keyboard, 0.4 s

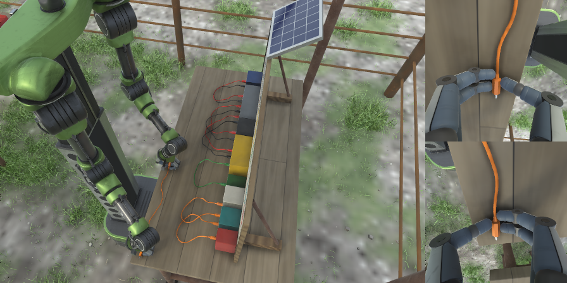R -310 1409 349, 4 100 -1, 98 -4 -20, 9, tips 0 -15 128, 12 10 131, -12 13 131. L -223 1409 783, 3 100 -1, -98 3 20, 9, tips 0 15 128, 12 -10 131, -12 -12 131. Base. Camera 2248, 0 83 56, 100 0 0

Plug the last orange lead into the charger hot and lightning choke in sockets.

R> x9 thumb 0 12 -7 index 0 -10 -5 middle 0 -9 -5 L> x9 thumb 0 -12 -7 index 0 10 -3 middle 0 9 -5
